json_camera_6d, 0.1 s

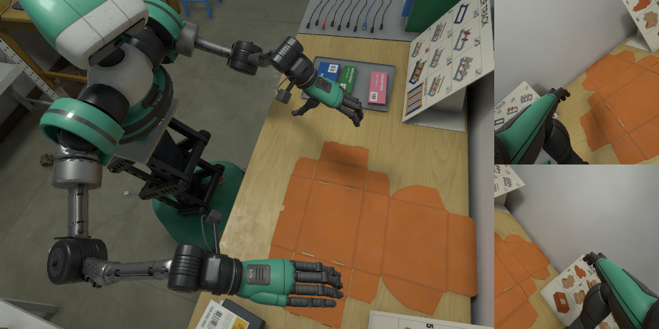R 96 233 567, 55 54 63, 83 -30 -46, 96, tips 15 -36 107, 21 130 107, 4 130 109, -13 130 105, -31 125 83. L 212 -119 804, 15 50 85, -94 -20 28, 96, tips 15 36 106, 21 -130 107, 4 -130 108, -13 -131 105, -30 -123 86. Base. Camera 889, -15 -50 -85
{"right": {"position": [0.096, 0.233, 0.567], "rotation": [0.062, -0.784, 0.618, 0.833, -0.300, -0.464], "gripper": 0.096, "thumb": [0.015, -0.036, 0.107], "index": [0.021, 0.130, 0.107], "middle": [0.004, 0.130, 0.109], "ring": [-0.013, 0.130, 0.105], "little": [-0.031, 0.125, 0.083]}, "left": {"position": [0.212, -0.119, 0.804], "rotation": [-0.310, 0.841, -0.443, -0.938, -0.196, 0.284], "gripper": 0.096, "thumb": [0.015, 0.036, 0.106], "index": [0.021, -0.130, 0.107], "middle": [0.004, -0.130, 0.108], "ring": [-0.013, -0.131, 0.105], "little": [-0.030, -0.123, 0.086]}, "base": [0.000, 0.000, 0.000]}

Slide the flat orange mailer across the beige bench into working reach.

{"right": {"position": [0.144, 0.237, 0.589], "rotation": [0.054, -0.799, 0.599, 0.816, -0.311, -0.488], "gripper": 0.096, "thumb": [0.015, -0.036, 0.107], "index": [0.021, 0.130, 0.107], "middle": [0.004, 0.131, 0.109], "ring": [-0.013, 0.130, 0.105], "little": [-0.031, 0.125, 0.083]}, "left": {"position": [0.212, -0.119, 0.804], "rotation": [-0.311, 0.841, -0.444, -0.938, -0.197, 0.284], "gripper": 0.096, "thumb": [0.015, 0.036, 0.107], "index": [0.021, -0.130, 0.107], "middle": [0.004, -0.129, 0.109], "ring": [-0.013, -0.131, 0.104], "little": [-0.031, -0.124, 0.084]}, "base": [0.000, 0.000, 0.000]}
